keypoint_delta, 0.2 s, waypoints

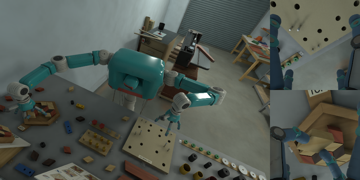R -519 795 521, 0 100 0, -9 0 100, 27, tips 0 -21 111, 82 0 118, 0 20 111, -84 0 118. L 335 655 464, 0 100 0, -97 0 25, 126, tips 0 73 123, 73 0 123, 0 -73 123, -73 0 123. Base. Camera 893, 13 66 74, 98 -19 0

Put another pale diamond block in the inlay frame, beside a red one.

R458518527500499515500499485t500510493i497500502m500483490r505500503 L500500500 B500500500
